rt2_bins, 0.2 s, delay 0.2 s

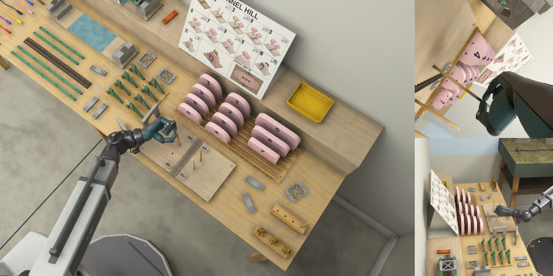R 689 111 128, 40 -92 -3, 92 40 1, 0, tips 18 38 104, 20 52 102, 7 32 75, -8 29 71, -16 30 61. Base. Camera 381 -296 1386, 27 23 -93, 66 -76 0

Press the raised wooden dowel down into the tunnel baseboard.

0 128 128 128 128 128 128 236 128 123 129 127 132 129 127 129 131 128 128 129 127 130 131 128 128 128
